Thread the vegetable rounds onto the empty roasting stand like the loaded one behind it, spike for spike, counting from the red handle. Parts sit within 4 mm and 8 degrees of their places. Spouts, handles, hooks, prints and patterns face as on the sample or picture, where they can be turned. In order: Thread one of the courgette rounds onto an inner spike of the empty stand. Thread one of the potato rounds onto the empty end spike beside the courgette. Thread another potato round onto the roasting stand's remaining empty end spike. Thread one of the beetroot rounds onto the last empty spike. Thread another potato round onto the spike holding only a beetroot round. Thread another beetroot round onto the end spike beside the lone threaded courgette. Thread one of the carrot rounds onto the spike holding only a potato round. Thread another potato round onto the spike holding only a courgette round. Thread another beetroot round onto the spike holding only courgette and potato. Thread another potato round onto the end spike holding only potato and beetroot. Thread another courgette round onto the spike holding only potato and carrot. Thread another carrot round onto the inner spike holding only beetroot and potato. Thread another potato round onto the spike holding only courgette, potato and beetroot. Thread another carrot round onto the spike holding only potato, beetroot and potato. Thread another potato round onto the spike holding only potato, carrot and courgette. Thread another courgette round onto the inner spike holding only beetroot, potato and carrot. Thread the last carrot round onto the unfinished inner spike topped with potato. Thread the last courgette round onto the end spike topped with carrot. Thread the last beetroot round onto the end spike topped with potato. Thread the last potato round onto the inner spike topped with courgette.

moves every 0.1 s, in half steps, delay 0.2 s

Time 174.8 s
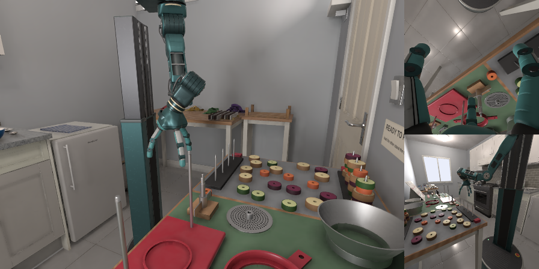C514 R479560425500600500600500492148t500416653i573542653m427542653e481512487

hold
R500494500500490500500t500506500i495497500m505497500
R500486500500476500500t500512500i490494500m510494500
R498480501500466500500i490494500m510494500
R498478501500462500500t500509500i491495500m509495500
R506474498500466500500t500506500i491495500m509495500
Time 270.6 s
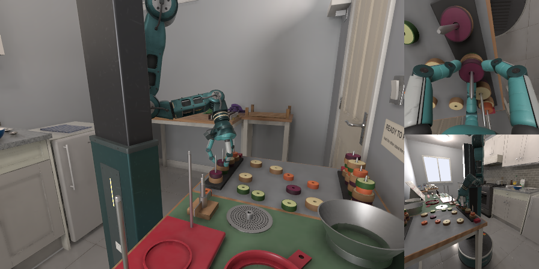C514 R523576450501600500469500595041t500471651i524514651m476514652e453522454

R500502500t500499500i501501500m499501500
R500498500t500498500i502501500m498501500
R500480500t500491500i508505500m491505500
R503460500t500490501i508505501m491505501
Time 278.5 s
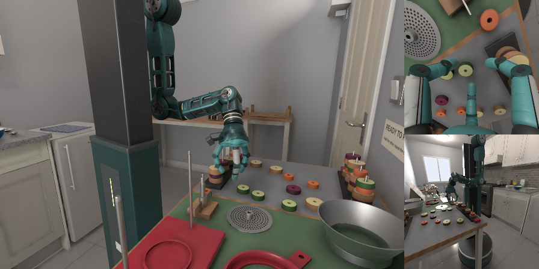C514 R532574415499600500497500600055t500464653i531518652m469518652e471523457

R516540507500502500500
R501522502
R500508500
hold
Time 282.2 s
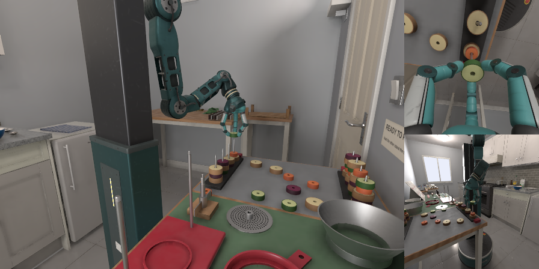C514 R539556485500600500428500569036t500475652i524514652m477513652e477523461

R503510497
R505520496
R502524496
R500522497
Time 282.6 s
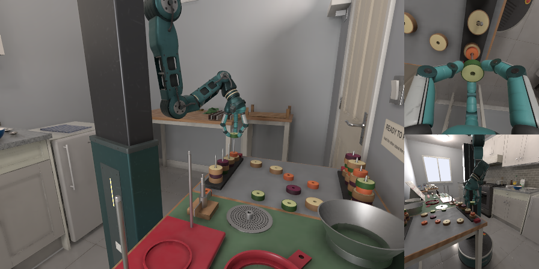C514 R540558484500600500428500569036t500475652i524514652m477513652e476523461

R499522498
R500526500
R500522500
hold
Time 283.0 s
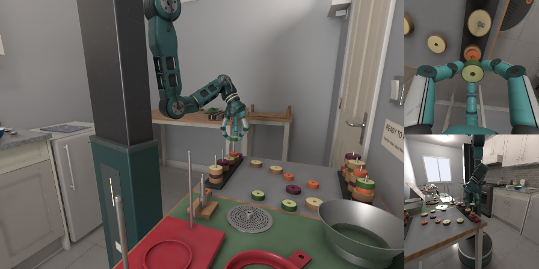C514 R540562484500600500428500569035t500476651i523514651m477513652e475523460

R502508499
hold
R502508499
R502516499
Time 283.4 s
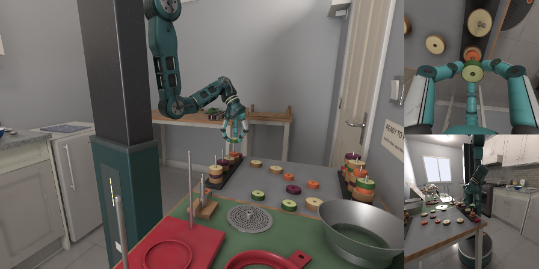C514 R540563484500600500428500569035t500476651i523514651m477513652e475523460

R502528499
R502542499
R502550499
R500554500
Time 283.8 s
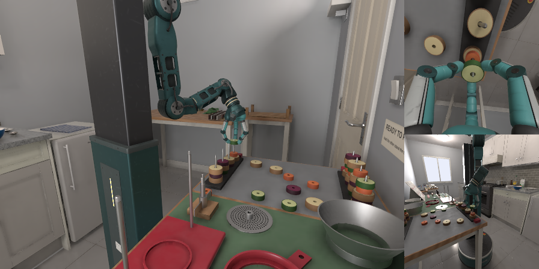C514 R540567484500600500428500569035t500476651i523514651m477513651e474523460

R500552500
R502544499t500508497i487494495m513494494
R502534499i487494495m513494494
R502522499i487494495m513494495
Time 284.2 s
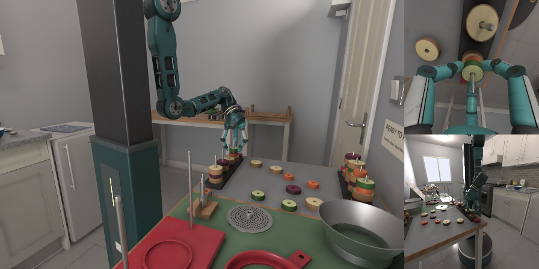C514 R540575484500600500428500569035t500476651i523514651m477513651e473523459

Rt500509497i488493496
hold
hold
R500510500t500504498i494496498m506497498
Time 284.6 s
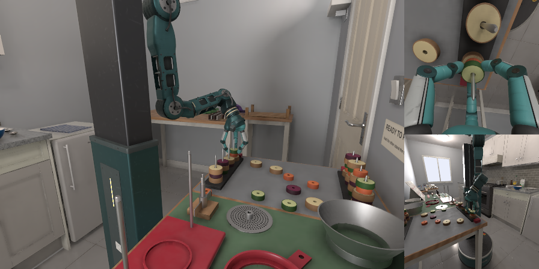C514 R540576484501600500428501569035t500476651i524514651m477513651e473523459

R500504500t500499500i499500500m501500500
R500504500t500499500i501500500m499500500
R500502500t500499500i501501500m499501500
Rt500498500i501501500m498501500
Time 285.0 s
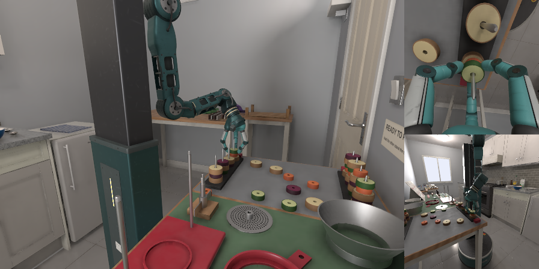C514 R540576484500600500428500569038t500475651i525514651m476514651e473523459

R500498500t500497500i502501500m498501500
R503482497t500497500i502501500m498501500
R512466495
R535462486500496500500t500497500
R562468474500492500500t500496501i501500501m498501501
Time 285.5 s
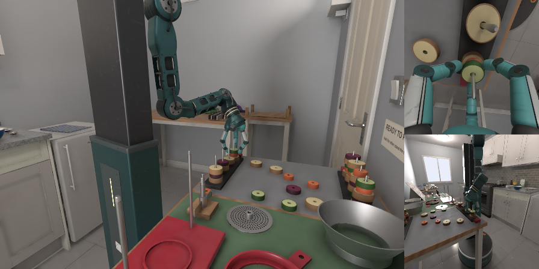C514 R540574484500600500428500569044t500471651i527516651m474515651e474523459

R585476461500490500500t500496501i501501501m498501501
R595488451500488500500m498501501
R597496444500486500500
R594500438499486498500
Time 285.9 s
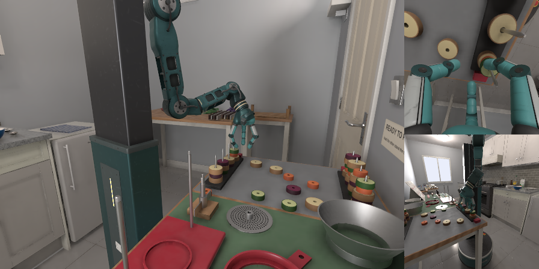C514 R554568478500600500424500565049t500467652i528516652m472516652e483522462

R589504432499488498500m499501500
R584506426500488497500t500499500
R580508421500488497500
R576510417499488498500
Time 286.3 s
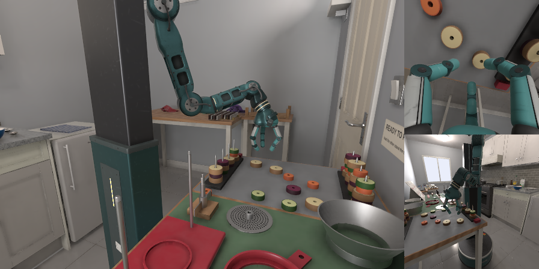C514 R573568465499600500418499558050t500467652i529517652m471517652e496519461

R569514412499486498500
R562516410499486498500
R557520407499488498500
R553522405502488499500
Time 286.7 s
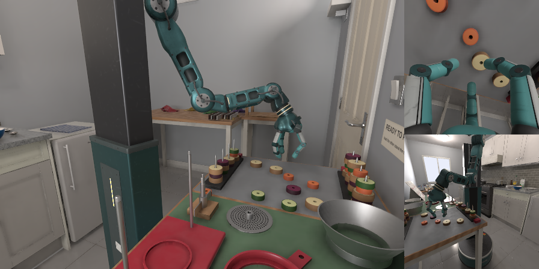C514 R588570447500600500413500550051t500466652i529517652m471517652e508515456

R542532411502488499500
R533538422499490498500
R518542450
R507536478499498498500
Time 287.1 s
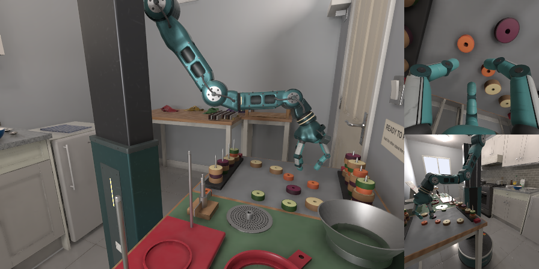C514 R599577426499600500409499541051t500466652i529517652m471517652e520508447

R500522497
R500506500
hold
hold
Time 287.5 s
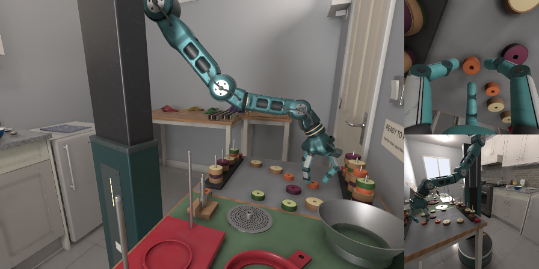C514 R600582423500600500409500540051t500466652i529517652m471517652e522505445

R500516500t500504500i497498500m504498500
R501528502
R501526502t500504500
R501512502t500504500i497498500m504498500
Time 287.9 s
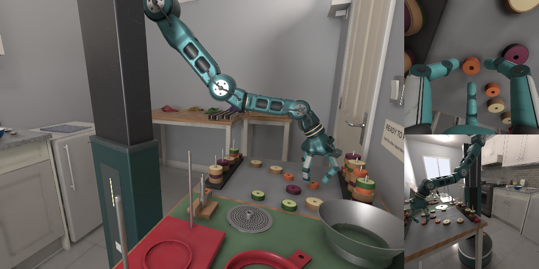C514 R600584423500600500409500541048t500468652i528516652m472516652e524504445

R500506500t500504500i497498500m504498500
Rt500504500
Rt500504500i497498500m504498500
Rt500504500i497498500m504498500
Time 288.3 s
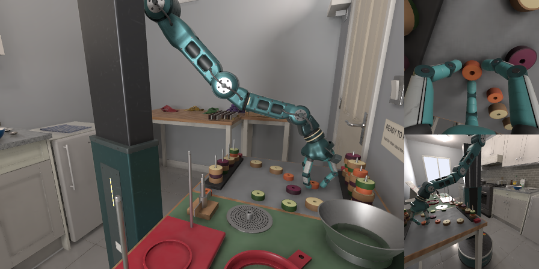C514 R600587424500600500409500540038t500473652i524514652m476514652e525503444

Rt500504500
R498496501t500499500i500500501m501500500
R497478503t500508497i490494496m511494495
R491460505t500516493i479488489m521488489
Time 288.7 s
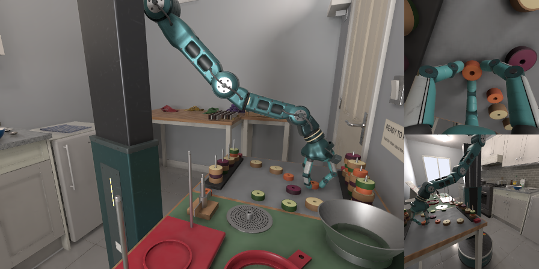C514 R600587423500600500409500540034t500476653i523513653m478513653e525503445

R473446518500504500500t500522489i472484483m527484483
R451442532500508500500i474485484
R431444543500510500500
R416448553500512500500
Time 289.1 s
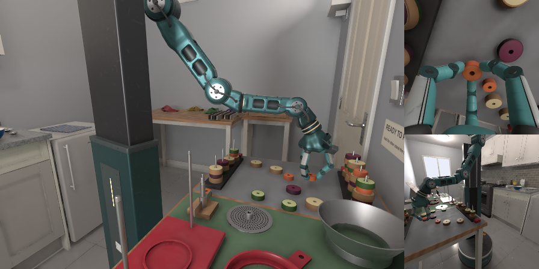C514 R595577427500600500410500543029t500478651i521512652m480512652e515511448

R408454558501514502500i474485484
R404458561501514502500
R403464562501514502500
R404468563501514502500
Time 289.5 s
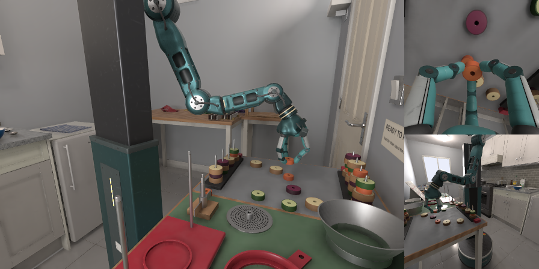C514 R577567438501600500414501551029t500478651i521512652m480512652e496519454

R404468563500514503500
R403468562500514503500
R401472563501514502500
R401474563501514502500
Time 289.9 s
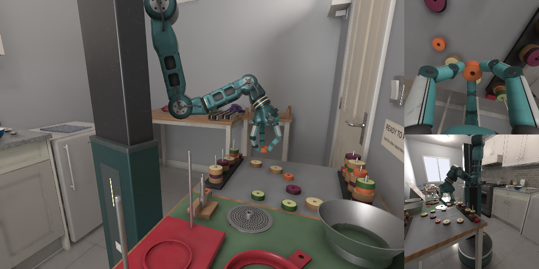C514 R557560451501600500419501559029t500478651i521512652m480511652e480523458

R404478561501514502500
R412484557501514502500
R431496546500512503500
R455508531500508503500
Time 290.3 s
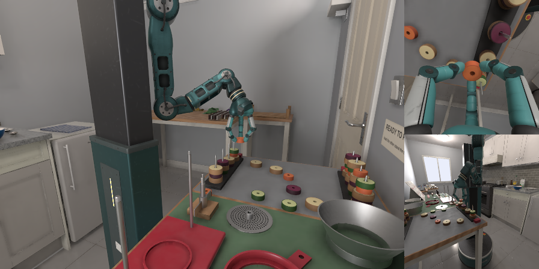C514 R538555463501600500425501567029t500478651i521512652m480511652e466523455

R479512515
R492508506
hold
hold
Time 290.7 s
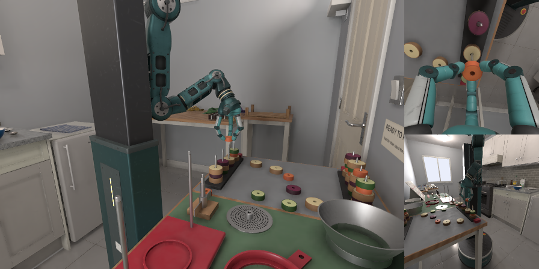C514 R531556467501600500428501569029t500478651i521512652m480511652e463523453

R500502500
R502510499
R502520499501500502500
R501524502
R501522502
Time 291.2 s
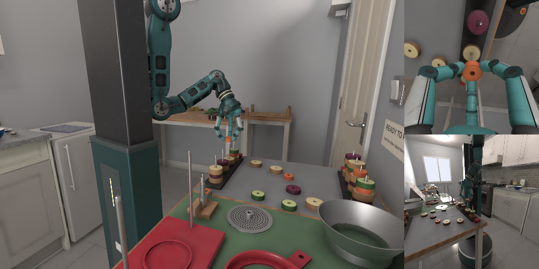C514 R531558467500600500428500569029t500478651i521512652m480511652e463523453

R500520500
R500524500t500518491m526486484
R500524500
hold
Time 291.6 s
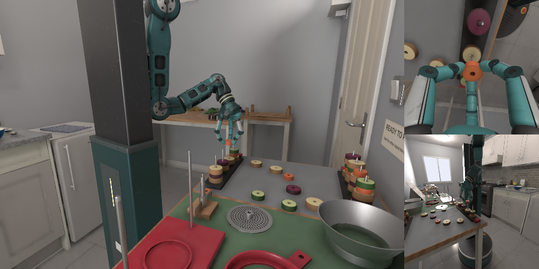C514 R532560467500600501428500569029t500478651i521512651m480511651e462523453

hold
R500510500t500510496i486492494m514492494
R500502500t500500501i499500500m500500501
R500500500t500499500i501500500
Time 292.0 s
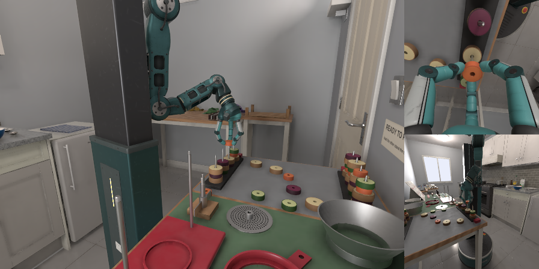C514 R532561467500600501428500569029t500478651i521512651m480511651e462523453

Rt500499500i501501500m499501500
Rt500498499i501500500m499501499
R498500501i501501500m498501499
R498482501t500498500
R500464500t500499500
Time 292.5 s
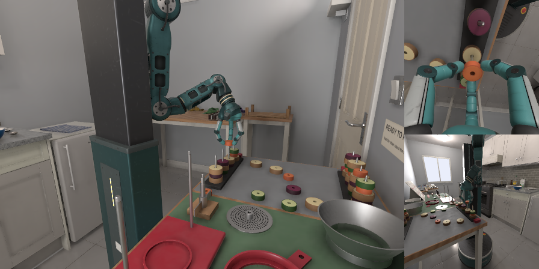C514 R532561467500600500428499569035t500475651i523513651m478513651e462523453

R500470500
R500488500t500498500m498501500
Rt500497501i501501501m498501501
Ri502501501m498501501
